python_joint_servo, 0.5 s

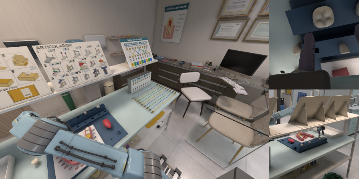R joints -43 57 -27 63 0 54 10, 695 330 108, 35 -3 -93, -4 -100 2, 54. Torso joints 510. Base. Camera 5 124 697, 61 -57 -56, -68 -73 0
arm.servo_j([-0.748, 0.998, -0.467, 1.099, 0.006, 0.935, 0.178])
arm.gripper.move(0.054)
torso.move(0.510)
base.move(0.000, 0.000, 0.000)

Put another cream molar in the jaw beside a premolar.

arm.servo_j([-0.725, 1.015, -0.444, 1.058, 0.012, 0.948, 0.148])
